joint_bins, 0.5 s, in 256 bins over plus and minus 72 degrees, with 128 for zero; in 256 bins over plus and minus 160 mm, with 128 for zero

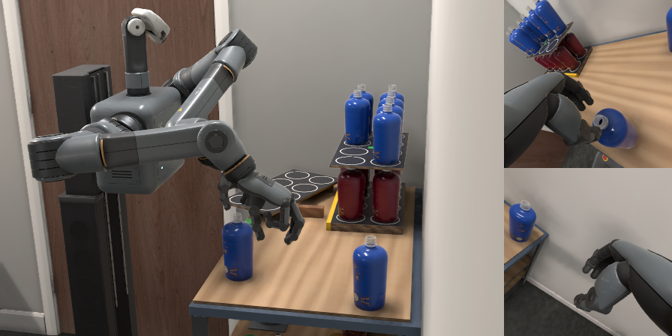R joints -29 97 37 108 90 -60 16, 518 -499 282, 0 0 -100, 100 0 0, 40, tips 17 18 124, 26 75 125, 6 75 124, -13 40 67. L joints 129 10 -90 108 109 -94 164, 351 -147 215, 0 0 -100, -65 -76 0, 40, tips 17 -19 124, 26 -75 125, 6 -75 124, -13 -41 66. Torso joints 608. Base. Camera 760 -1728 803, -22 93 -29, 98 22 -3

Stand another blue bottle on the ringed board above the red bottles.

128 128 128 128 128 128 128 107 128 128 128 128 128 128 128 128 128 128 128 128 121 123 124 128 121 130 132 84 128 126 128 127 132 128 128 130 128 128 128 128 128 128 128 128
